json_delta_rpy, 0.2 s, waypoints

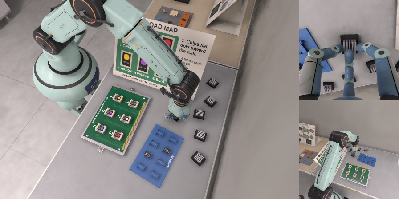R 537 -106 25, 0 1 -100, 83 56 1, 21, tips 0 -22 147, 22 12 147, 8 -4 131. Camera 548 -448 790, -18 44 -88, 95 31 -4

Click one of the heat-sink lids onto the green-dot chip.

{"arm": {"rotation": {"roll": 0.1, "pitch": -0.4, "yaw": 0.8}, "grip": 0.03, "thumb": {"thumb_x": 0.0, "thumb_y": 3.8, "thumb_z": -0.9}, "index": {"index_x": -5.3, "index_y": -3.5, "index_z": -1.1}, "middle": {"middle_x": 0.1, "middle_y": -0.1, "middle_z": -0.2}}}
